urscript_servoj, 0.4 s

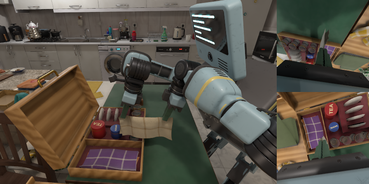R joints 147 29 -88 97 93 -103 -81, 549 -148 1010, 27 -17 -95, -54 -84 -1, 2. L joints 145 10 -77 108 -81 92 -112, 407 -54 1007, 25 -17 -95, 54 84 -1, 2. Torso joints 288. Base. Camera 736 342 1386, -41 -79 -46, -88 47 -1
servoj([2.5739, 0.5029, -1.5395, 1.6861, 1.6285, -1.8035, -1.4121]) # right
rq_move(251) # right
servoj([2.5358, 0.1786, -1.3437, 1.8866, -1.4206, 1.5996, -1.9596]) # left
rq_move(251) # left
set_torso([0.288])
set_base([0.000, 0.000, 0.0000])

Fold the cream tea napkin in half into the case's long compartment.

servoj([2.5730, 0.5028, -1.5400, 1.6810, 1.6265, -1.8031, -1.4173]) # right
rq_move(255) # right
servoj([2.5350, 0.1767, -1.3447, 1.8809, -1.4222, 1.5994, -1.9639]) # left
rq_move(255) # left
